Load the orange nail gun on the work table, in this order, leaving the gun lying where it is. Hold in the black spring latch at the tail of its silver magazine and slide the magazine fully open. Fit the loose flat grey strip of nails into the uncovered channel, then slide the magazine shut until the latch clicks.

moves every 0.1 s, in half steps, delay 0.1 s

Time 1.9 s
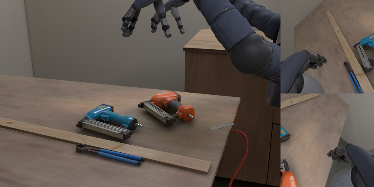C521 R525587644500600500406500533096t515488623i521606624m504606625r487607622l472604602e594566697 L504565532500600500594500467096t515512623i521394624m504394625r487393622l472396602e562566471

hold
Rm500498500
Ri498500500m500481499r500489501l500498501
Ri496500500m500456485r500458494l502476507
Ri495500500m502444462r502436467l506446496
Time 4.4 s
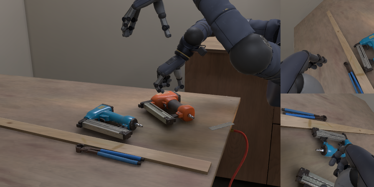C521 R524637594500600500407500463027t516518608i516575608m507543573r490540565l478539559e575591681 L504565532500600500594500467096t515512623i521394624m504394625r487393622l472396602e562566471

R498574466498486500500
R499552486
R500522498
R500504500500500502500
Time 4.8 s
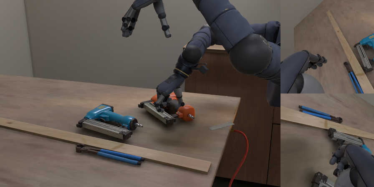C521 R523651587501600500411501455030t516516607i516578607m506544574r490541566l478539560e572600675 L504565532500600500594500467096t515512623i521394624m504394625r487393622l472396602e562566471

hold
Ri500499500
R502512502
R504534504t500503500i500496499m500500499r500500499l501500499
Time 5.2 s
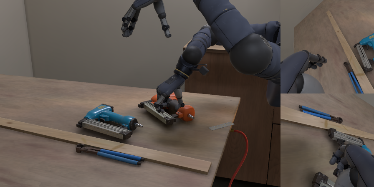C521 R523651587500600500411500454030t516516607i516578607m506544574r490541566l478539560e572600675 L504565532500600500594500467096t515512623i521394624m504394625r487393622l472396602e562566471

R504548504t500502499i500498500m499500500r500499500l501500500
R502546502t500503500i500497500m500500499r500500499l501500499
R500532502t501508498i501492499m500500497r500500498l500500498
R500514500t501500500i500500501m500500501r500500501l500500501
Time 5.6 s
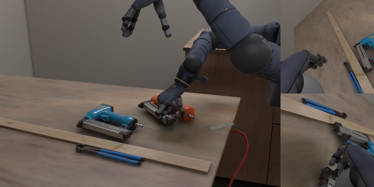C521 R524661588500600500411500455024t516519607i517573607m506544573r490540565l479539559e573606675 L504565532500600500594500467096t515512623i521394624m504394625r487393622l472396602e562566471

Rm500500501r500500501l500500501
Rt500497500i499505501
hold
R500500500
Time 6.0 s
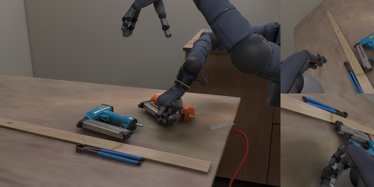C521 R524661588500600500411500455026t516518607i516575608m506544574r490540566l479539560e573606675 L504565532500600500594500467096t515512623i521394624m504394625r487393622l472396602e562566471

Rt501505500i501495500
hold
Ri501495500
Rt499498500i500495500
Ri500495500
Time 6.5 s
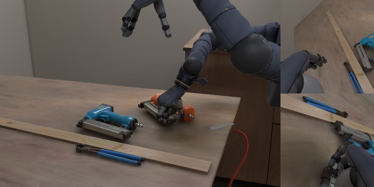C521 R524661588500600500411500455022t517521607i517571608m506544574r490540566l479539560e573606675 L504565532500600500594500467096t515512623i521394624m504394625r487393622l472396602e562566471

Rt500501499i500497499
Rt501508498i501495497m500500497r500500497l500500498
Rt501512497i502491495
R504500496t501511497i502490495m500500497r500500497l501500497
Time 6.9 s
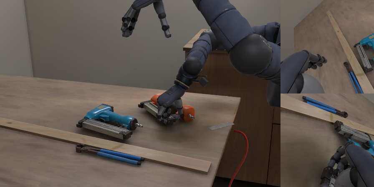C521 R524661588500600500411500455020t516521606i517568607m506544573r490540565l479539559e573606675 L504565532500600500594500467096t515512623i521394624m504394625r487393622l472396602e562566471

R511498481t501511497i502488495m500500497r500500497l501501497
R518498467i502488496m500500497r500500497
R528498449m500500497r500500497l500500498
R537500432t501509498i502489496m500500497r500500497l500500498
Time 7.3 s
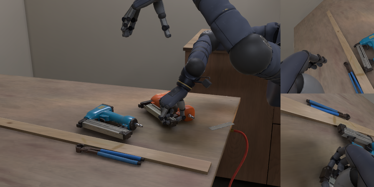C521 R526661583500600500411500455017t516524606i518567607m506544569r490540561l479540555e572606673 L504565532500600500594500467096t515512623i521394624m504394625r487393622l472396602e562566471

R541500426t501510497i502488495m500500497l500500498
R539500426m500500497r500501497l500501498e487530439
R535502432m500500497l500501498e493544442
R531500442l500501498e496532450
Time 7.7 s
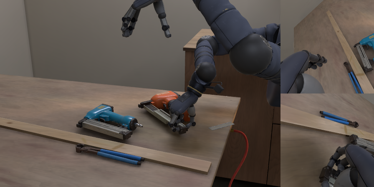C521 R534661568500600500411500455016t516524607i518567608m506544565r490541558l479540553e568609661 L504565532500600500594500467096t515512623i521394624m504394625r487393622l472396602e562566471

R522500459e494508460
R515500473m500501499r499501499l500501499e497504478
R507500486t501507497i501489495e497500488
Rt501503498i501492497m500501499e500502496
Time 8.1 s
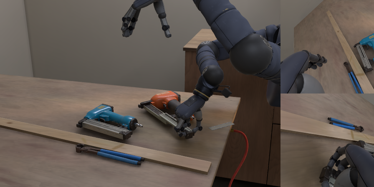C521 R538661560500600500411500455017t516524607i518568608m506544563r490541557l478542551e567613653 L504565532500600500594500467096t515512623i521394624m504394625r487393622l472396602e562566471

Rt501505497i501491496r500502499
Rt502506498i502490496
Rt501505498i501492497r500501500
Rt500501499i500498499r500499500
Rt500499500i500501500
Rt500497500i500502500r500499500
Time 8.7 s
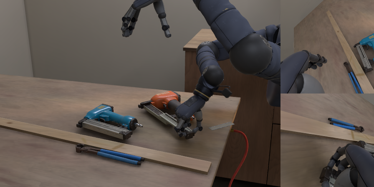C521 R538662560500600500411500455018t516524607i517568608m506545563r490542556l478542551e567613652 L504565532500600500594500467096t515512623i521394624m504394625r487393622l472396602e562566471

Rt500496500i500503500
Rt500496500i500504499m500500501r500500501
Rt499495499i499506499m500499505r500498503l500500503
Ri499504499m500498507r500499506l501498505
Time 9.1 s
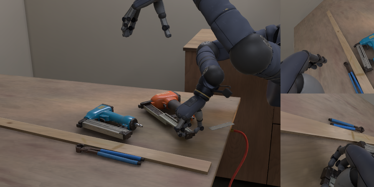C521 R538661560500600500411500454025t515519607i517573608m506545563r490542556l478542551e567613652 L504565532500600500594500467096t515512623i521394624m504394625r487393622l472396602e562566471

Rt501498499m500498508r500499504l501497505
Rt502501500m500500506r500500503l501498504
R500492500m500501504r500500502l500500502
R500466502m500501503l500500502
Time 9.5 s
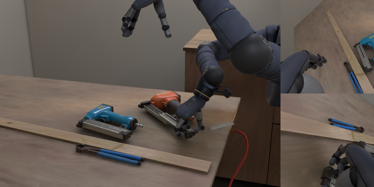C521 R538661560500600500411500455027t516518606i516576607m506543572r490540562l479539557e567613652 L504565532500600500594500467096t515512623i521394624m504394625r487393622l472396602e562566471

R504444504500502500500r500500502l500500502
R513442511500514500500r500500502
R519452517500526500500r500500502
R525472521500532500500r500500502
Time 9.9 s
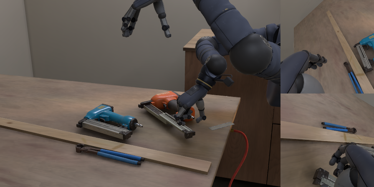C521 R540651561500600500408500461027t517518607i516576607m506544574r490540564l479539559e566608652 L504565532500600500594500467096t515512623i521394624m504394625r487393622l472396602e562566471

R527492525500534500500l500500501
R527500525500536500500e498490492
R527502525502536500500e495480488
R527500525502536500500e495480488
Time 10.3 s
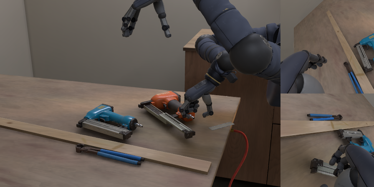C521 R546648566499600499401499487027t517518607i516576607m506544574r490540566l478539560e566606651 L504565532500600500594500467096t515512623i521394624m504394625r487393622l472396602e562566471

R527500525500536500500e496478490
R527500525500534498500e497476484
R527500525502534498500e497484482
R527500525502536500500e497486482
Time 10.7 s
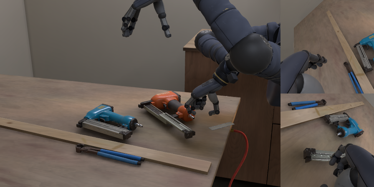C521 R552648572500600499401500513027t517518607i516576607m506544574r490540566l478539560e565601649 L504565532500600500594500467096t515512623i521394624m504394625r487393622l472396602e562566471

R527500525500536500500e497478484
R527498523500534500500e497472484
R527500525500534498500e497474488
R527500525502536498500e497476486
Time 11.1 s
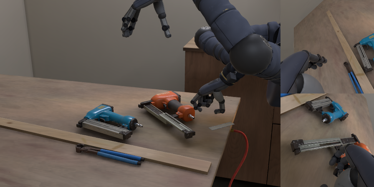C521 R558648577499600499408500539027t517518607i516576607m506544574r490540566l478539560e564597646 L504565532500600500594500467096t515512623i521394624m504394625r487393622l472396602e562566471

R527500525502536500500e497486486
R527500525500536500500e499478488 Le502498498
R527502525500536498500e500468492
R527502525502536498500e500468492
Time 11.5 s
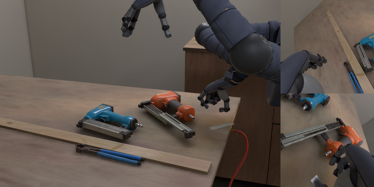C521 R564649583499600499422500563027t517518607i516576607m506544574r490540566l478539560e564592643 L504565532500600500594500467096t515512623i521394624m504394625r487393622l472396602e562566471

R527508525502534500500e501478488
R527522523500534500500e500502494
R525538521500534500500e498520496
R521546519500530498500
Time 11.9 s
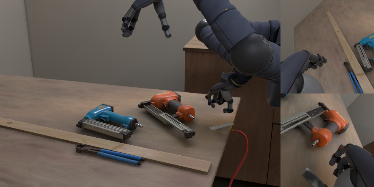C521 R569652588499600500441500581027t517518607i516576607m506544574r490540566l478539560e564588642 L504565532500600500594500467096t515512623i521394624m504394625r487393622l472396602e562566471

R517544515500524498500
R508524510
R502506502500504500500
R500500500
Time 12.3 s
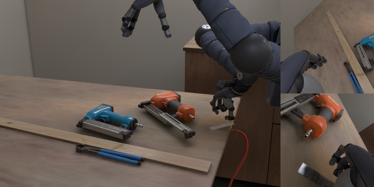C521 R572659591500600500453500588027t517518607i516576607m506544574r490540566l478539560e564594641 L504565532500600500594500467096t515512623i521394624m504394625r487393622l472396602e562566471

hold
R500504500t500504500i500496500
R498522500t500503499i501497499m500500499l501500499e500522502
R498536500500502500500t500503500i500497500m500499500l501500500e502542500
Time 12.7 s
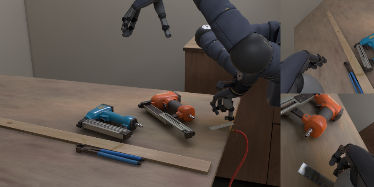C521 R572660590500600500454500589024t517520607i516574607m506544574r490540566l478539560e564594641 L504565532500600500594500467096t515512623i521394624m504394625r487393622l472396602e562566471

R500538500t500503499i500497499m500500499r500500499l500500499e502538500
R500532500t500506498i501493498m500500497r500500497l500500498e502528500
R500524498t500499500i500499500m500501500r499500500l500499500e502524500
R500516500t500503500i500496500m500500499r500500499l500500499e502516500
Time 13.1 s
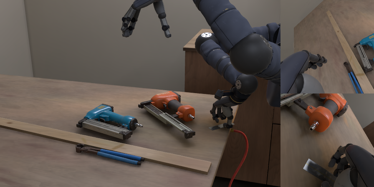C521 R572668590500600500454500589016t516525605i517568606m506544572r490540564l479539558e564602641 L504565532500600500594500467096t515512623i521394624m504394625r487393622l472396602e562566471

Rt500497502i499504502m500500502r500500502l500500501e502508498
Rl500500501
hold
Ri499503501m500500501
Rt500498500
R500504500t500497500i499503501
R502506500i499503502
R502506500
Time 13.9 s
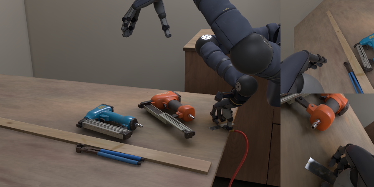C521 R572669590500600500454500589020t516522606i517571607m506544574r490540566l478539560e564604641 L504565532500600500594500467096t515512623i521394624m504394625r487393622l472396602e562566471

hold
Rt500501501i500499501
Rt500504500i500496500m500500497r500500498l501501498
Rt501507499i501494499r500500497
R500504500m500500497l501500497
R500500502t501506499i501496499m500500497r500500497l501500497
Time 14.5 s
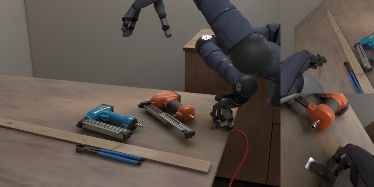C521 R572669590500600500454500589017t516524605i517568606m506544572r490540564l479540558e564604641 L505565532500600500594500467096t515512623i521394624m504394625r487393622l472396602e562566471

Ri500497500m500500497r500500497
Rm500500497l500500498
Rt500503500i500497500m500500497r500500497l500500498
Rt500504500i500496500m500500497l500500498
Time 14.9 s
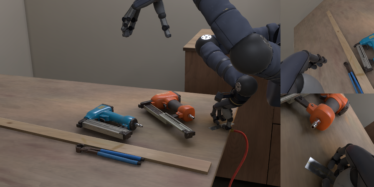C521 R572669590500600500454500589011t517528605i518565606m506544569r490540561l479540555e564604641 L504565532500600500594500467096t515512623i521394624m504394625r487393622l472396602e562566471

Rt500504499m500500497r500501497l500501498
Rt501505499i501495499m500500497l500501498
R500500500r500501498l500501498
R500496500m500501498
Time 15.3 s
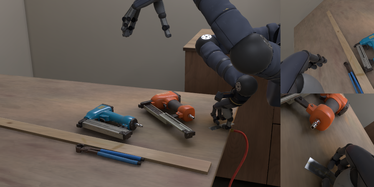C521 R572669590500600500454500589010t517529606i518565607m506544565r490541558l479540553e564604641 L504565532500600500594500467096t515512623i521394624m504394625r487393622l472396602e562566471

R500492500t500505498i500496499r499501499l500501499
R500486500t500503499i500497500m500501499l500501499e498484500
R500482500t500500502i500499503m500499511r500499509l500498508e498476496
R502474500t500501502i500498502e498474498
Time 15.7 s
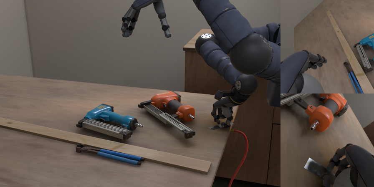C521 R572667590500600500454500589003t518535604i518559606m506545563r490542557l478541551e564602641 L504565532500600500594500467096t515512623i521394624m504394625r487393622l472396602e562566471

R500472500t500502502i500497502e498476502
Rt499503500i500495500
Rt500504500i501495500
R500500500t499500500
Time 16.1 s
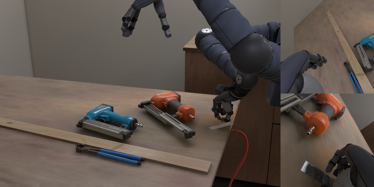C521 R572663590500600500454500589000t518536606i518556608m506543574r490540566l478539559e564598641 L504565532500600500594500467096t515512623i521394624m504394625r487393622l472396602e562566471

Rt500490501i499512500
Rt499485500i497518500
hold
Rt500492500
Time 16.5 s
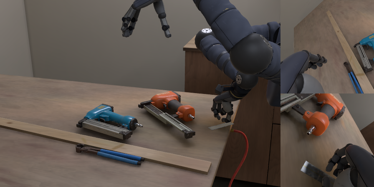C521 R572663590500600500454500589013t517527607i517567608m506544574r490540566l478539559e564598641 L504565532500600500594500467096t515512623i521394624m504394625r487393622l472396602e562566471

Rt500497500
hold
R500508502500498500500
R498520506500496500500e502522506
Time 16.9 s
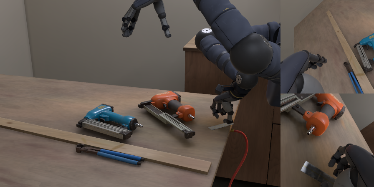C521 R572663590500600500454500589020t517522607i517572608m506544574r490540566l478539559e564598641 L504565532500600500594500467096t515512623i521394624m504394625r487393622l472396602e562566471

R498526508e502528510
R500524504e502522504
R500518500e502516500
R500514500e502514500
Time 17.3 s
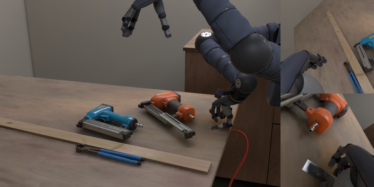C521 R572667591500600500453500588020t517522607i517572608m506544574r490540566l478539559e564602642 L504565532500600500594500467096t515512623i521394624m504394625r487393622l472396602e562566471

R500508500e500506502
Re500504500
hold
hold
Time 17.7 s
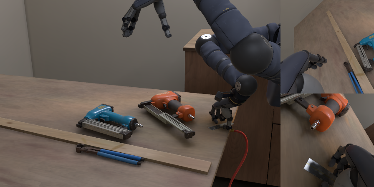C521 R572669591500600500453500588020t517522606i517571607m506544574r490540566l478539559e564604642 L505565532500600500594500467096t515512623i521394624m504394625r487393622l472396602e562566471

Rt500501500i500500501
Rt501505500i501496501
R502500500
Ri500495500
Rt500502500i500495500
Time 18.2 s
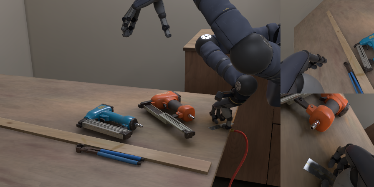C521 R572669592500600500453500588014t518526606i518568608m506544574r490540566l478539559e564604642 L504565532500600500594500467096t515512623i521394624m504394625r487393622l472396602e562566471

Ri500495500
Rt500502500i501495500
Rt500503500i501495500
Rt500500499i500499499
Rt500502498i500497498m500500498r500500499l501500499
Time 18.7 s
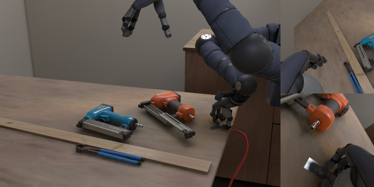C521 R572669591500600500453500588011t518528607i518564608m506544574r490540566l478539559e564604642 L504565532500600500594500467096t515512623i521394624m504394625r487393622l472396602e562566471

R500498498t500505497i501495497m500500497r500500497l501501497
R500490500t500505498m500500497
R500484500t500505498i501494498m500500497r500500497e498482500
R500482500m500500497r500500497l500500498e498478498
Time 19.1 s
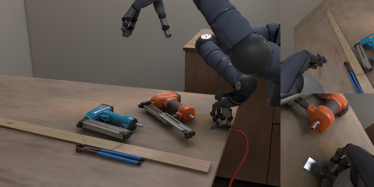C521 R572668591500600500453500588011t518528607i518564608m506544572r490540563l479540557e564604642 L504565532500600500594500467096t515512623i521394624m504394625r487393622l472396602e562566471

R500476500m500500497l500500498e498474498
R500470500m500500497r500500497l500500498e498470498
R500480500m500500497r500500497l500501498e498480502
Re500496500
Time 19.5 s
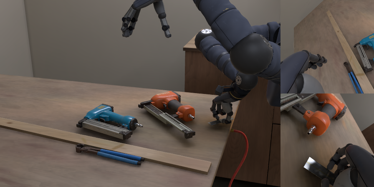C521 R572662591500600500453500588010t518529607i518564608m506544568r490540560l479540555e564597642 L504565532500600500594500467096t515512623i521394624m504394625r487393622l472396602e562566471

Ri501493497m500500497r500501497l500501498
hold
R498494502500498500500
R488470505500492500500m500501498r499501499l500501498
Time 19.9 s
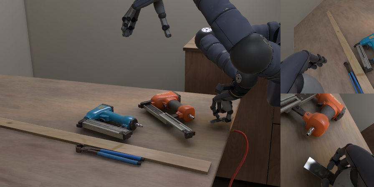C521 R572662591500600500453500588010t518528607i518564608m506544564r491541557l478541552e564597642 L504565532500600500594500467096t515512623i521394624m504394625r487393622l472396602e562566471

R476444509500486500500
R463434516500478500500
R453438520500468500500r500502499
R451462522500464500500
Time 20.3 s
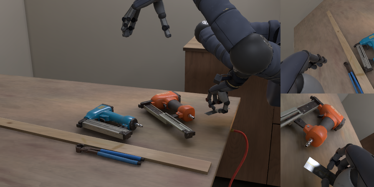C521 R567652593500600500444500583011t518528607i518564608m506545563r490542556l478542551e564589647 L504565532500600500594500467096t515512623i521394624m504394625r487393622l472396602e562566471

R453486520500464500500
R453496520500464500500e514470549
R453498520500462500500e518462545
R453500520500462502500e518474549
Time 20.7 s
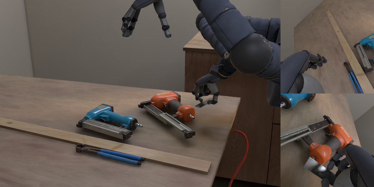C521 R556647598501600500423501564011t518528607i518564608m506545563r490543556l478542550e567581659 L504565532500600500594500467096t515512623i521394624m504394625r487393622l472396602e562566471

R453500520500462502500
R453500520500464500500
R453498520498464500500
R453500520498464500500
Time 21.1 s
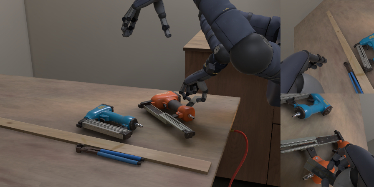C521 R545647602500600501408500540011t518528607i518564608m506545563r490543556l478542550e571577669 L504565532500600500594500467096t515512623i521394624m504394625r487393622l472396602e562566471

R453500520500464500500
R455500518500462502500
R455500518498462502500
R453500520498464500500
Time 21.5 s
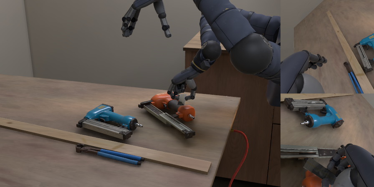C521 R535647606500600501401500513011t518528607i518564608m506545563r490543556l478542550e576577679 L504565532500600500594500467096t515512623i521394624m504394625r487393622l472396602e562566471

R453498520500464500500
R453500520500464500500
R453500520500462500500
R453500520498462500500
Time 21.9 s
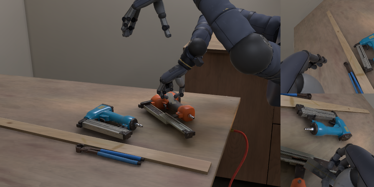C521 R525647610500600500401501485011t518528607i518564608m506545563r490543556l478542550e580578686 L504565532500600500594500467096t515512623i521394624m504394625r487393622l472396602e562566471

R455502520498464502500
R457518518500468502500
R461536516500474500500e496514498
R472546511500484500500e492516492
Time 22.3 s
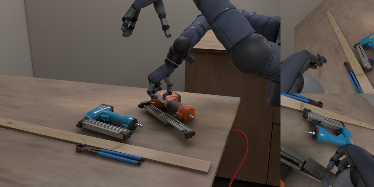C521 R515649614500600500409500459011t518528607i518564608m506545563r490543556l478542550e581581689 L504565532500600500594500467096t515512623i521394624m504394625r487393622l472396602e562566471

R484546507e492518492
R496530502e496518498
Re500508502
hold
